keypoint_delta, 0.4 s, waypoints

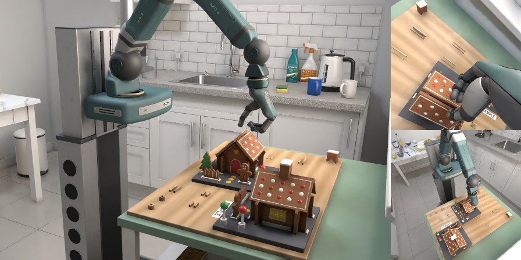R 179 329 1167, -43 86 28, 72 51 -46, 6, tips 1 14 122, 20 34 105, 6 36 103. Base. Camera 489, 1 28 96, 100 -2 0

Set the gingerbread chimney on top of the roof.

R509504500495491516515507499t509498497i499537510m501505474 B500500500
